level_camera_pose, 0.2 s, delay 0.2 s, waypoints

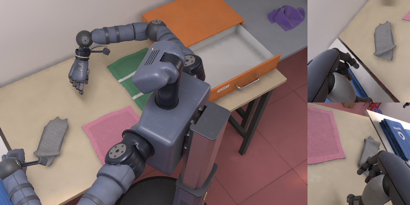R -246 1485 1168, 0 100 0, -24 0 -97, 29, tips 15 16 124, 15 77 125, 6 43 74, -10 40 66, -22 39 60. L -411 1398 715, 0 100 0, 28 0 -96, 46, tips 15 -5 124, 15 -88 125, 6 -44 74, -10 -40 66, -21 -39 59. Base. Camera 1615, 4 80 59, 100 -4 0
R438871542500600500476500403029t500500500i500500500m500500500r500500500l500500500 L397849429500600500528500404046t500500500i500500500m500500500r500500500l500500500 B500500500

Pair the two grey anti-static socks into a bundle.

R439871543500600500476500403030l501500499 L397849429500600500527500404045r500500499 B492501388
